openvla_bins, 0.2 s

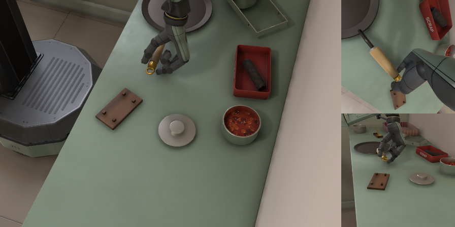R -49 -142 1351, -70 56 44, 71 52 47, 21, tips 19 28 148, 20 84 150, 8 53 81, -13 49 74. Camera 1122, 0 -53 -85

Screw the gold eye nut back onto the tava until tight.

127 128 128 121 152 113 44 128 129 128 128 128 128 128 128 127 128 128 130
